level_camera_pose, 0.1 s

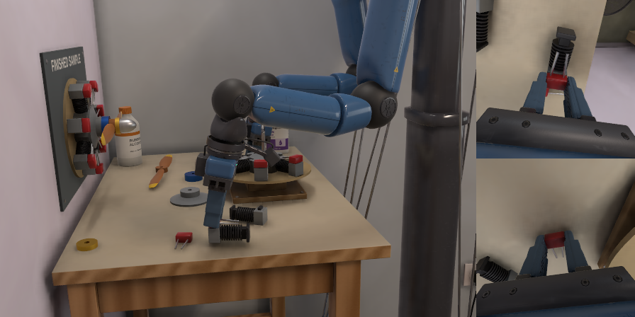R 24 376 1387, -20 98 -6, 28 0 -96, 29. L -59 340 892, -20 98 3, -9 1 -100, 30. Base. Camera 396, -1 25 97, 100 4 0
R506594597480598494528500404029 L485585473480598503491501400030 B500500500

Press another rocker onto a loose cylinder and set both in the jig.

R502590595479598496520500402000 L482579479480598503491501400000
